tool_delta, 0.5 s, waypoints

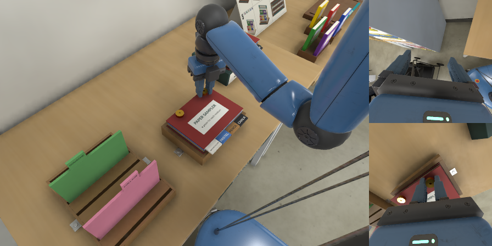R 68 518 506, 0 100 0, 92 0 39, 22. L -172 370 -179, -64 76 -7, 54 51 67, 94. Base. Camera 611, 1 81 59, 100 -2 0

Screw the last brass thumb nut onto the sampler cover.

R500500505500500507478 L500500500 B500500500
